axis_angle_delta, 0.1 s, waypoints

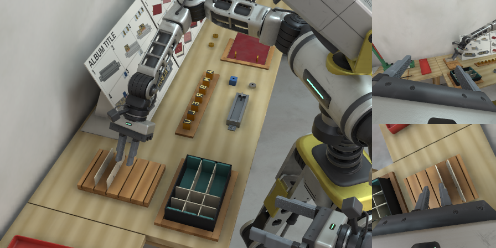R 524 -192 82, 34 34 -88, 70 -71 -1, 24. L 356 286 357, 67 -73 -14, -74 -62 -28, 110. Base. Camera 687 748 1051, -25 -71 -66, -95 31 4

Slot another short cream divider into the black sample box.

right position: 1.8 -1.6 -0.1; rotation: 0.00 -0.02 1.00 9.5
left position: 0.0 0.1 0.0
base: -0.1 0.0 0.0
